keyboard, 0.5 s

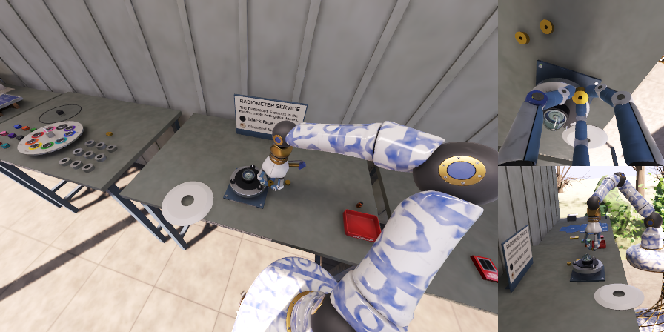R 85 557 411, -7 100 6, -48 2 -87, 18, tips 0 -18 146, 15 8 146, -14 8 146. Base. Head 17 48. Camera 673, 0 74 67, 100 0 0

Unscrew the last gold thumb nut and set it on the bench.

> d71 f24 s20 k4 e52 j1 x15 middle -1 0 1
